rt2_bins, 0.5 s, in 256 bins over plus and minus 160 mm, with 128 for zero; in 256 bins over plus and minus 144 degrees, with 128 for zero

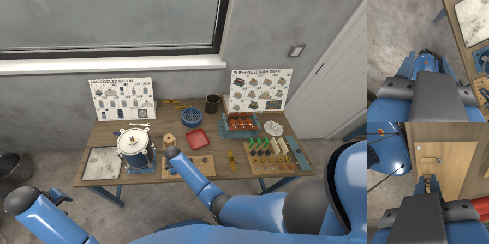R 440 -38 48, 0 1 -100, 100 0 0, 14. L 333 442 224, 13 12 -98, 67 -75 0, 58. Base. Head -13 53. Camera 104 -16 953, 59 -13 -80, -22 -98 0

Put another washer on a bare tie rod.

0 120 177 206 128 128 134 224 128 128 128 128 128 128 99 128 128 128 128 128
